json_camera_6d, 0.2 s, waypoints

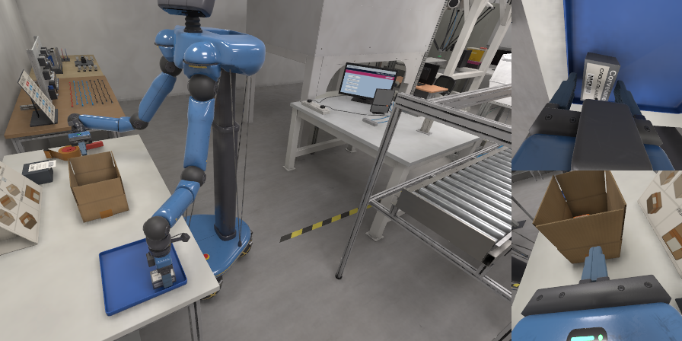R -866 -84 1362, 44 82 -37, -85 24 -47, 0. L -320 366 954, -6 84 54, -46 -50 74, 72. Base. Camera 870, 6 -84 -53
{"right": {"position": [-0.866, -0.084, 1.362], "rotation": [0.298, -0.515, -0.804, -0.850, 0.241, -0.469], "gripper": 0.000}, "left": {"position": [-0.320, 0.366, 0.954], "rotation": [-0.888, 0.200, -0.413, -0.455, -0.502, 0.736], "gripper": 0.072}, "base": [0.000, 0.000, 0.000]}

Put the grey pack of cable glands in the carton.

{"right": {"position": [-0.864, -0.083, 1.363], "rotation": [0.303, -0.511, -0.804, -0.851, 0.235, -0.470], "gripper": 0.000}, "left": {"position": [-0.320, 0.370, 0.956], "rotation": [-0.888, 0.199, -0.415, -0.457, -0.500, 0.736], "gripper": 0.040}, "base": [0.000, 0.000, 0.000]}
